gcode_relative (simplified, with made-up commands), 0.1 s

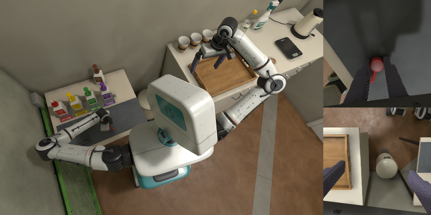R 360 -289 521, 0 0 -100, 0 100 0, 128. L 333 282 28, 0 0 -100, 98 -21 0, 26. Base. Camera -61 159 1231, 34 -22 -91, -29 -95 12

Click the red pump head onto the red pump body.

T2 G91 G1 X0.9 Y0.0 Z15.2 A0.0 B0.0 C-1.0 S14.4
